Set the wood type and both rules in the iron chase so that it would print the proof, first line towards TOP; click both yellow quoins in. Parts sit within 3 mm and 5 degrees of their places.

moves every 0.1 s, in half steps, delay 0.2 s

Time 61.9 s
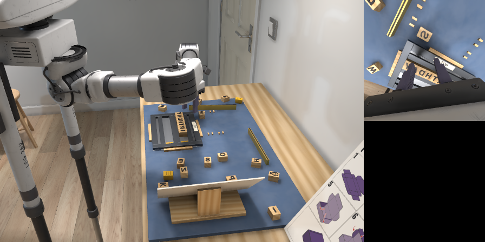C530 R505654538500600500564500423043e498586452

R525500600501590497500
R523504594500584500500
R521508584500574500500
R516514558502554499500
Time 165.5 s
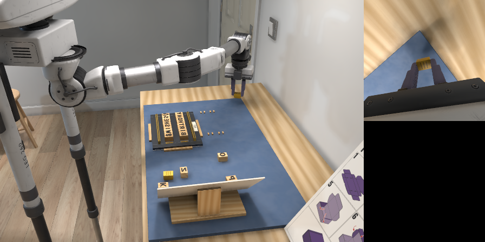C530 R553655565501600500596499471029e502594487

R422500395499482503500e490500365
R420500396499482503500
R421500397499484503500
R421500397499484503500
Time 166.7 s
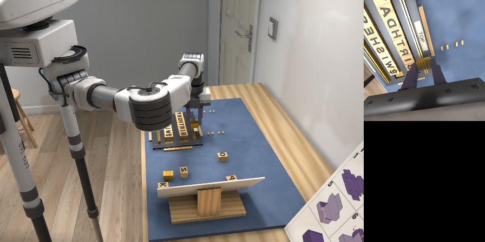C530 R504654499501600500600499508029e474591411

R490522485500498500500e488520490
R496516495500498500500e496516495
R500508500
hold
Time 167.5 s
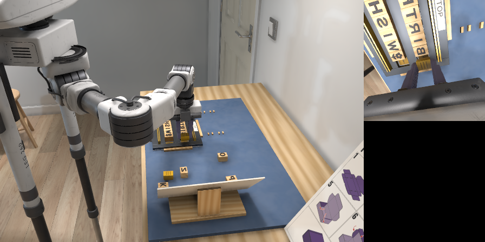C530 R498660492501600500599499512029e470594407

R499500503
R498502507
R498504507
R499508503
R500510500
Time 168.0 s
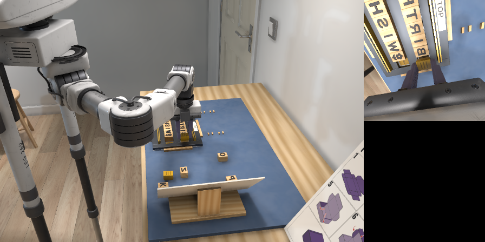C530 R498660493501600500599499513029e471595408

R500510500
R501510502
R501508502
R500506500
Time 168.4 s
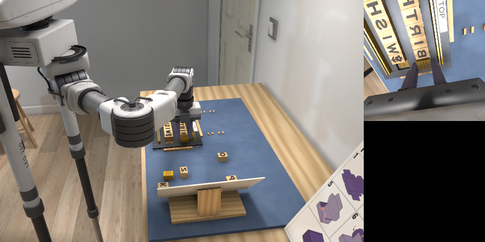C530 R498662493501600500599500512029e471596408

hold
hold
R500506500
R500510500
R500514500
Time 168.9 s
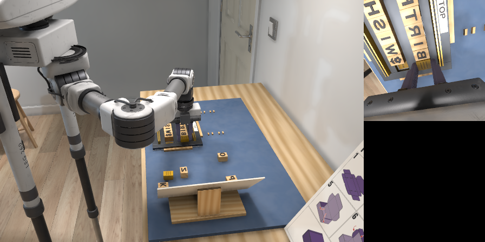C530 R498663493501600500599499512029e471596408

R500518500
R500520500
R500524500
hold
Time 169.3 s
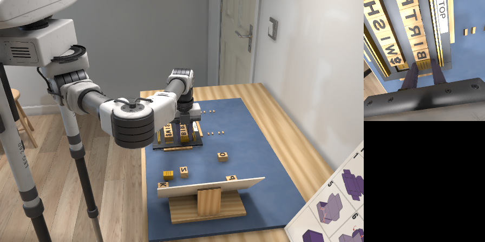C530 R498663493501600500599499512029e471596408

hold
R499518498
R499510498
R500504500
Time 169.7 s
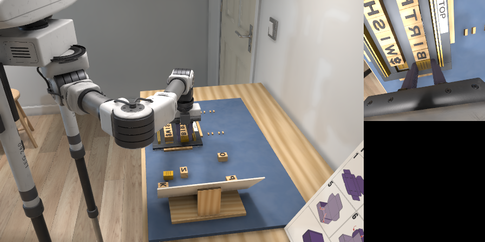C530 R498663493501600500599499512029e471596408

R500500500
R500498500
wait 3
R500500500500500500510
R500500500500500500507
hold
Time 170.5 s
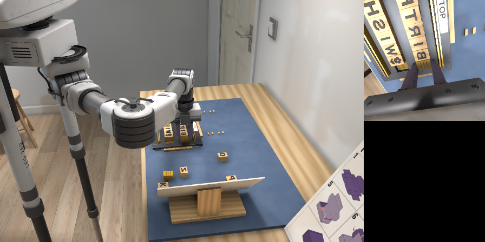C530 R498663493500600500599500512029e471596408

hold
hold
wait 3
R500492500
R499480498
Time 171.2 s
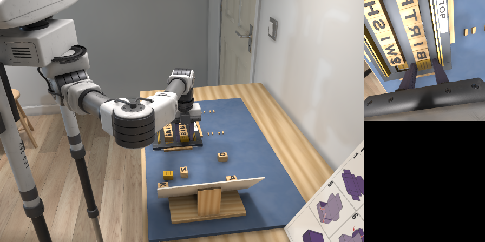C530 R498663493501600500599500512036e471596408

R497470493
R496466482500502500507
R489470455
R481478428500504500500
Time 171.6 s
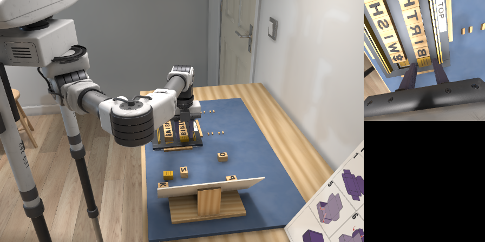C530 R498658492500600500599500512036e469593406

R475488407500504500500
R473496395500504500500
R472500391500506500500e376510449
R472502391500506500500e376516461
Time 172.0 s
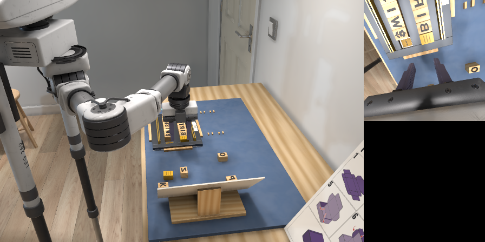C530 R493654475501600500600499510043e448591394

R474504397500504500500e383510474
R477508406498504501500e400506484
R483514434498504501500
R490516463
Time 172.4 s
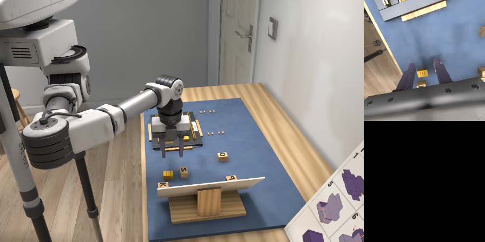C530 R487655452501600500600499506043e422594387

R496514484
R500510496
R500506500
R501502502
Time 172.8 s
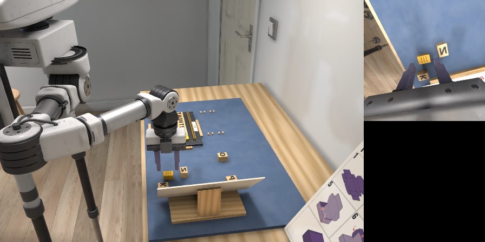C530 R485658445500600500600500504043e417596387

hold
hold
R500510500
R501522502
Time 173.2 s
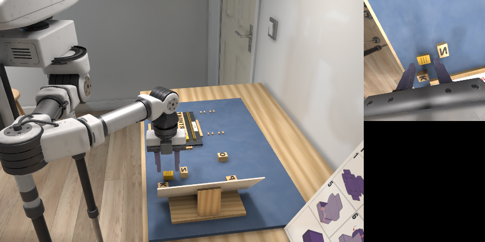C530 R486658445500600500600500504043e417596387

R501524502
R501520502
R500514500
R500510500
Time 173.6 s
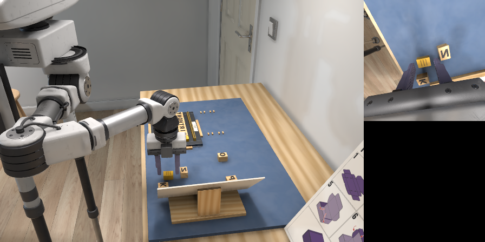C530 R486662445500600500600500504043e418598387

hold
hold
R500500500500500500460
R500500500500500500460
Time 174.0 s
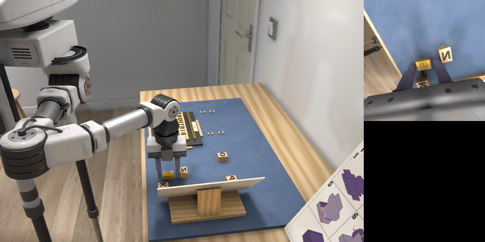C530 R486664445501600499600499504043e418599387

R500500500500500500460
hold
R500500500500500500466
hold
hold
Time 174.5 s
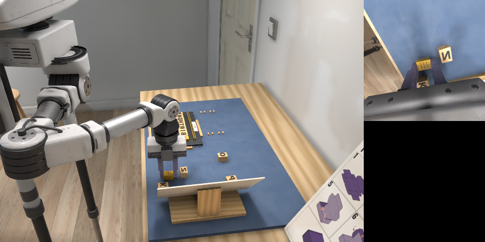C530 R486664445501600499600499504029e418599387

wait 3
R500488500
R500476500
R498466507
R500460522
R500462556501498502500
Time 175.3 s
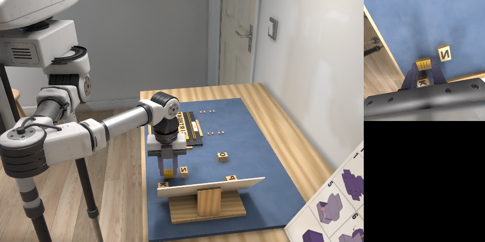C530 R486661445501600499600499504029e418596387

R500472590501496502500
R499486616500494500500
R498496631500492500500e638496538
R496506630500492500500e641498549
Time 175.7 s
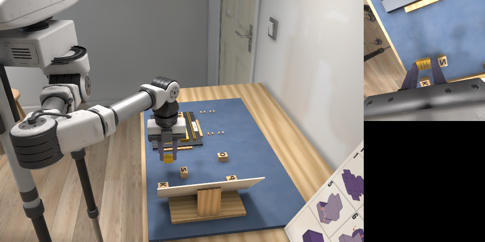C530 R486653460500600499600500506029e435591390

R497512617502494499500e624500558
R499520582502496499500
R499524548
R499520520
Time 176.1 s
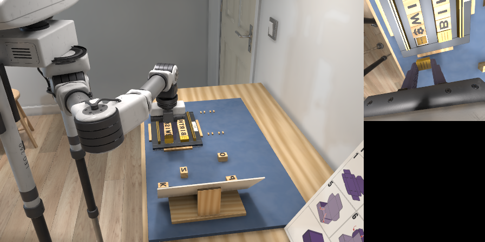C530 R485655487500600499599500512029e462591402

R501514504
R500508500
hold
hold
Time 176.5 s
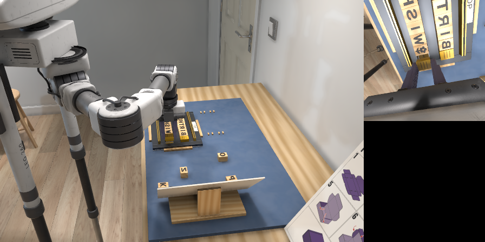C530 R485659491500600500599500512029e465593403

hold
R501502502
R500504506
R500506506
R500508504
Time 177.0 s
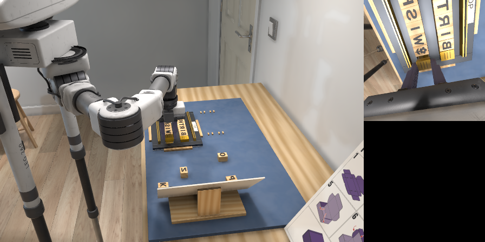C530 R485660491500600500599500512029e465593404

R499510503
R500510500
R500510500
R500508500
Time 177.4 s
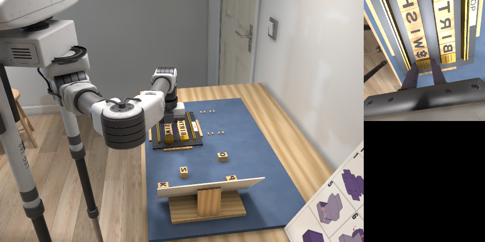C530 R485662492500600500599500512029e466594404

R500506500
hold
hold
R500506500
R500510500
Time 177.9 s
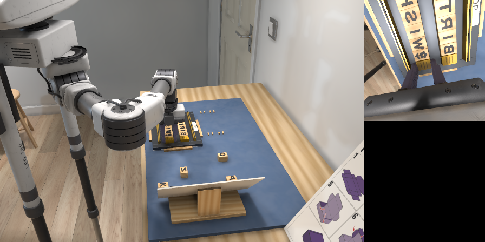C530 R485663492501600500599499512029e466595404

R500514500
R499518498
R499520498
R500522500
R502524499
